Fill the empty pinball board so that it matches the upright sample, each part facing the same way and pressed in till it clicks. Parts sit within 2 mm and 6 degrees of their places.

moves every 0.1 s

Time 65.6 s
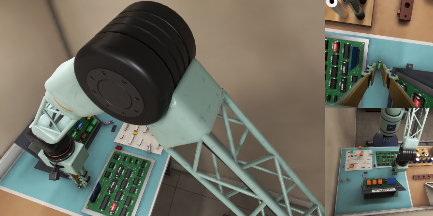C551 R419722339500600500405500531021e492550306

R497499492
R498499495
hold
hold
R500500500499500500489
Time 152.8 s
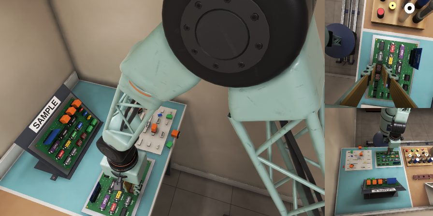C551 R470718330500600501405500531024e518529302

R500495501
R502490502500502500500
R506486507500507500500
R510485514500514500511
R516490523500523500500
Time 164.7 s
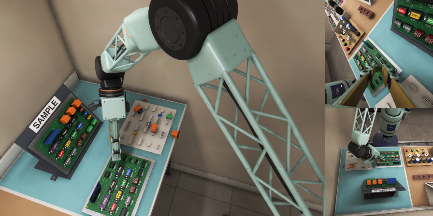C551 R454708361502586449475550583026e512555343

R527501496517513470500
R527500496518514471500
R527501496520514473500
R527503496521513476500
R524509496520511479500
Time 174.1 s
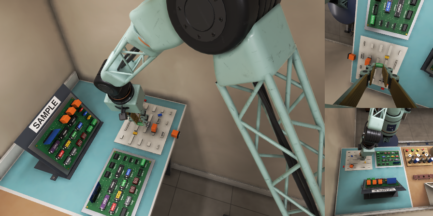C551 R473706399516597520403512521027e520538326

R469501486478498505500
R465502484476498506500
R461503482473497507500
R456505480470497508500
R456512480469498509500
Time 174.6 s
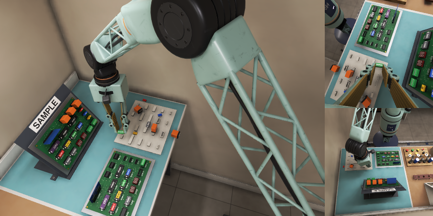C551 R452707390507597475401509511027e514552341

R459518481471498510500
R465526483475499509500
R472531486480500508500
R483528491486500506500
R494519496
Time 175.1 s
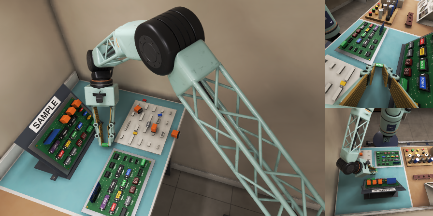C551 R437719383498583444400501506027e503578359

R499510498497501502500
R500505499
R500503500
R501501500500501501500
hold
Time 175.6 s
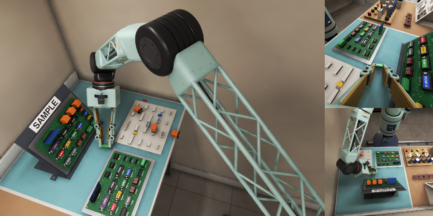C551 R437721383496582443400500507027e503581361

hold
R500500500500500500506
hold
hold
hold
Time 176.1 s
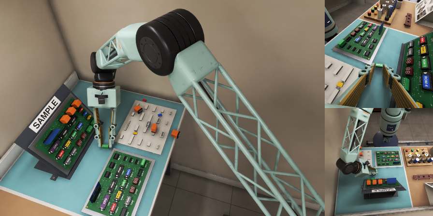C551 R437721383496582443400499507033e504581361

hold
R500496500
R500490500
R500482499501501499500
R500477499502504497486
R500480498504510493500
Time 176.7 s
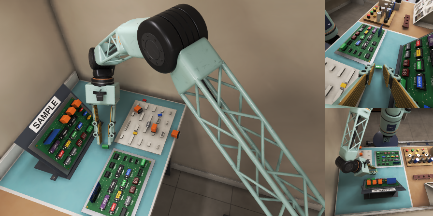C551 R437714383496583444400501510033e505576358

R500489498507516489500
R499497497509522486500
R500500496511528484500
R500501497513530484500
R499501496513530486500
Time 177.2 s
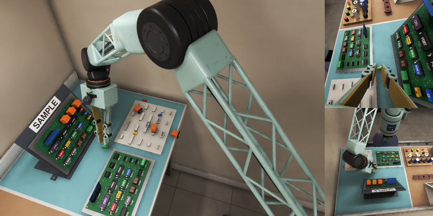C551 R437712381497592460418520553019e506564347

R499501497513530488500
R500501496512529490500
R500501496512529492500
R500502497512529493500
R500501496512528494500
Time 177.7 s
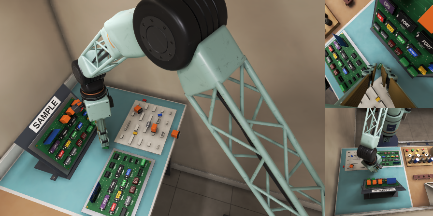C551 R437713379498598482463516592019e507554335

R500501497511527495500
R500501496511526496500
R500502498509520498500
R499501498506513499500
R500500500503507499500
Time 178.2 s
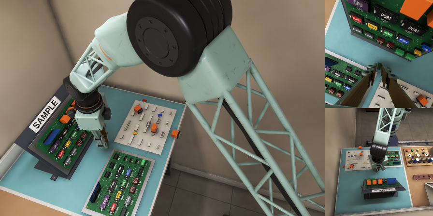C551 R437714378500600499505501600019e506549326

R500501499
R500500499500500500500
hold
hold
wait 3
R501506501
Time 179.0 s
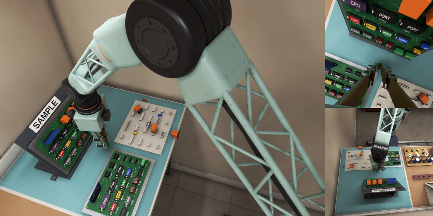C551 R436714378500600500506500600019e505549326

R501512501500501500500
R501515501
R500512500
R500507500
R500504500
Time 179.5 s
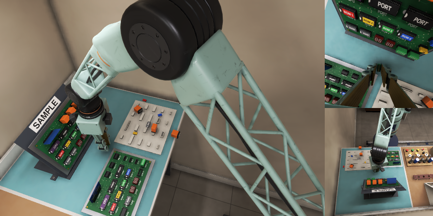C551 R437720378500600500507500600019e503552328

hold
R500501500500500500490
hold
hold
hold
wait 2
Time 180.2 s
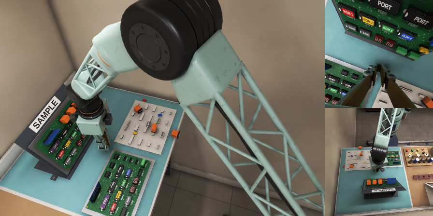C551 R437720378500600500507500600012e503552328

R500494500
R501486499500499500494
R505476495500495500494
R511472491500489500494
R521476484500480500500
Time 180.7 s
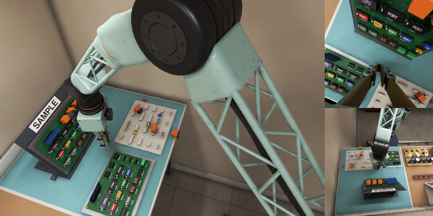C551 R440710375499600501495499600011e508546324

R529486479500472499500
R535494474499467499500
R537499472499465498500
R539500471499464498500
R538500472499464498500
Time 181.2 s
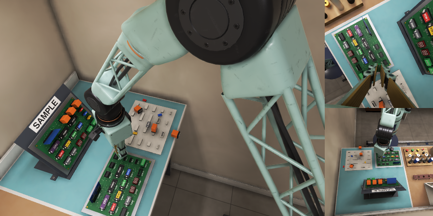C551 R459708360499600502436498577011e520533315

R538501472499465498500
R536504473499466498500
R531509478499471498500
R523514484499478498500
R513514490499488498500
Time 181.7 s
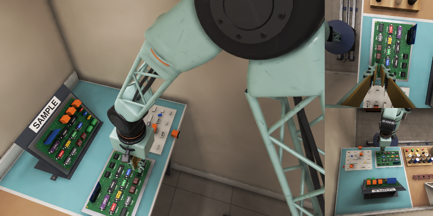C551 R475712348499600501406499534011e527527309

R506509495499495499500
R502504499
hold
hold
hold
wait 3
